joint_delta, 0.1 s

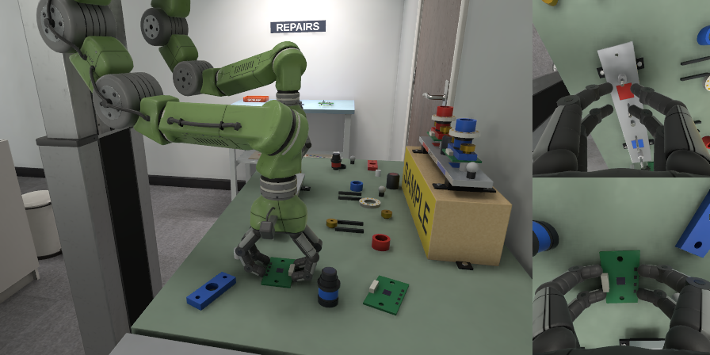R joints 15 -22 48 64 145 109 -49, 422 -289 -1, 1 0 -100, -100 1 -1, 43, tips 18 -31 132, 18 28 130, -18 29 130, -18 -29 130. L joints -19 -34 58 81 131 132 -44, 376 96 90, 1 0 -100, 97 -26 0, 24, tips 18 20 146, 18 -20 147, -18 -19 146, -18 19 146. Torso joints 810. Base. Camera 520 -832 366, -20 92 -33, 98 21 -2

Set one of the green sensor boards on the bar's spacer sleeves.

R499498502501498503499485t500501500i500496499m500495499r500505498 L500499502500498503499499t500499500i500500500m500500500r500500500 B500500500
